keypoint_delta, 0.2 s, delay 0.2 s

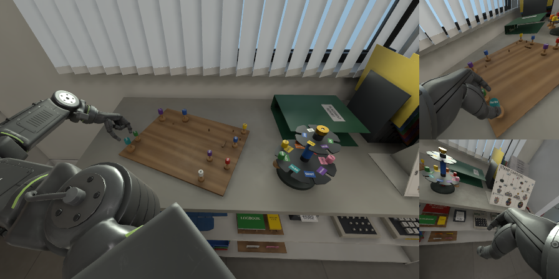R 477 349 -65, -22 96 15, 56 0 83, 26, tips 13 13 104, 13 66 106, 5 37 62, -8 34 56, -18 33 50. L -329 457 489, 35 91 -24, -55 0 -83, 25, tips 13 -14 104, 12 -65 106, 6 -37 62, -9 -34 56, -18 -33 50. Base. Head 49 45. Camera 553, 0 70 71, 100 0 0

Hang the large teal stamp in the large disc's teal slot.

R500500500502500504497500497t500500500m500500500r500500500l500500500 L501528501506499510493499490t500493500i500510500m500500500r500500500l500500500 B500500500 E499500
